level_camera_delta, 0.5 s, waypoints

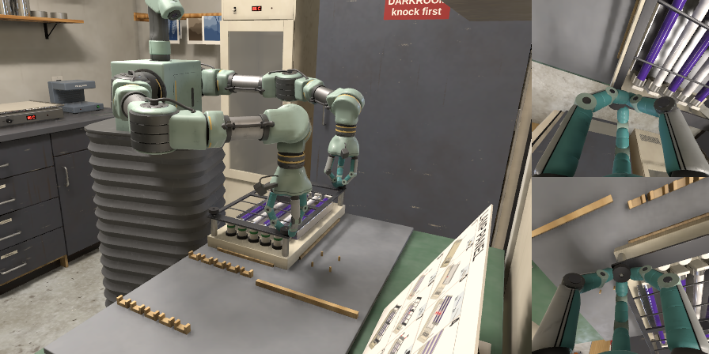R 63 399 869, 2 100 0, -19 0 98, 14, tips 0 -18 146, 17 12 145, -5 5 144. L 234 396 1189, -2 100 -1, -93 -2 -36, 13, tips 0 13 144, 9 11 138, -15 -4 145. Base. Camera 1359, 1 30 95, 100 -2 0

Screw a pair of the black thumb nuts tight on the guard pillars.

R499494500500496500493t500499500i500501500m498499500 L501500500500499500508t500475483i474500484m533515474 B500500500
